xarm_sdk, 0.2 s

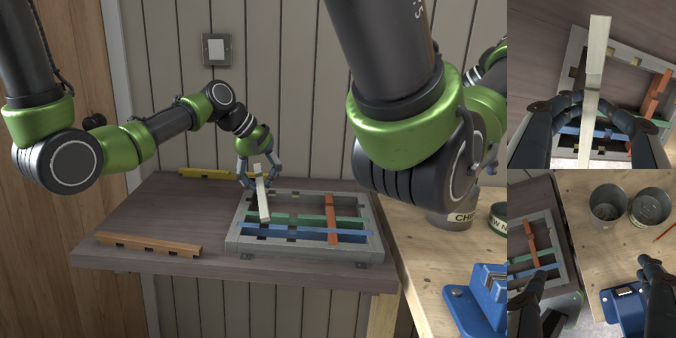R 664 -186 212, 29 14 -95, 41 -91 -1, 126, tips 0 -75 146, 12 74 147, -12 74 147. L 553 189 88, 18 -4 -98, 71 -69 15, 13, tips 0 14 143, 12 -16 145, -12 -16 145. Base. Camera -79 -365 464, 69 63 -37, 67 -74 -1
right.set_servo_cartesian([663.9, -185.6, 212.5, -179.4, -18.5, 23.9])
right.set_gripper_position(850)
right.move_thumb(0.0, -74.8, 145.6)
right.move_index(11.5, 73.6, 146.7)
right.move_middle(-11.5, 73.6, 146.7)
left.set_servo_cartesian([552.7, 188.9, 88.4, 171.2, -5.5, 46.4])
left.set_gripper_position(91)
left.move_thumb(0.0, 14.4, 142.9)
left.move_index(11.5, -15.9, 145.5)
left.move_middle(-11.5, -16.4, 145.2)
base.move(0.0, 0.0, 0.0)

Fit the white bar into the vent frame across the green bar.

right.set_servo_cartesian([663.8, -185.4, 212.6, -179.4, -18.5, 23.9])
left.set_servo_cartesian([557.3, 178.3, 78.5, 181.8, -3.0, 39.1])
left.set_gripper_position(3)
left.move_thumb(0.0, -3.7, 134.8)
left.move_index(11.5, 1.9, 138.5)
left.move_middle(-11.5, -0.5, 139.0)
